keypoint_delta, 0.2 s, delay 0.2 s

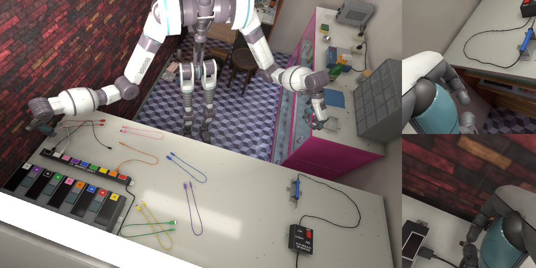R -808 1026 565, 12 98 -16, -91 17 38, 0, tips 25 45 134, 28 71 137, 9 55 79. L 646 901 602, 1 100 0, -54 1 84, 2, tips 24 -42 133, 27 -75 135, 9 -54 93. Base. Camera 1102, 4 86 50, 100 -5 0

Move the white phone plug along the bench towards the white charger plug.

R532504515498499499498499499t502513493i502487493m500500500 L500500500497501504502501496t500500500i499500499m500500501 B500500500
